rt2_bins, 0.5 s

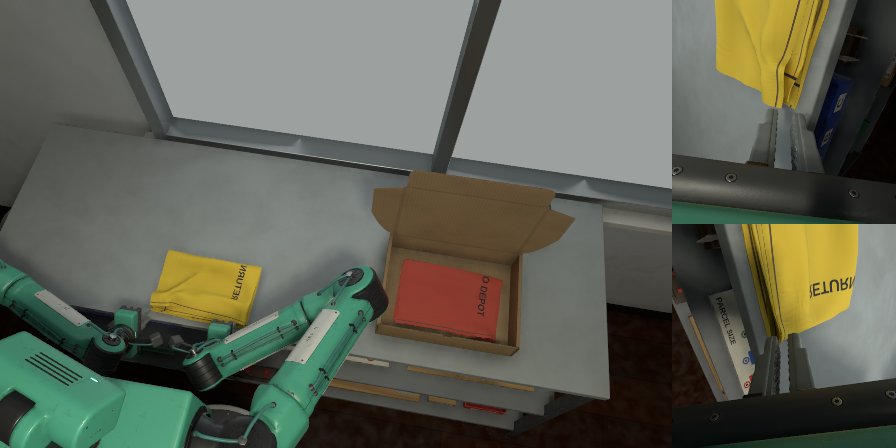R 379 -88 61, 65 1 -76, 76 1 65, 9. L 378 134 61, 67 1 -74, -74 -1 -67, 14. Base. Camera 9 -415 1457, 45 7 -89, 16 -99 0

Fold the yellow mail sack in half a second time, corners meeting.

0 127 128 130 128 130 128 233 127 128 130 128 133 128 224 128 128 128
